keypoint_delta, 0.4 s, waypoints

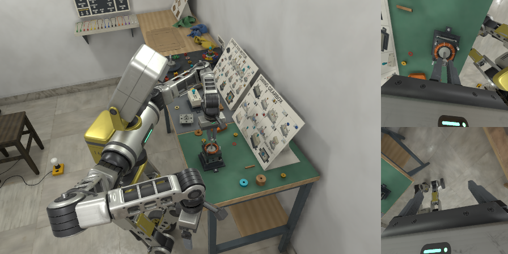R -27 763 406, 0 100 0, -27 0 -96, 110. L 54 887 907, 0 100 0, -97 0 -26, 14. Base. Camera 1055, -3 67 74, 100 5 0

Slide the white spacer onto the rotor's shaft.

R500500500 L500547500513500504486500497
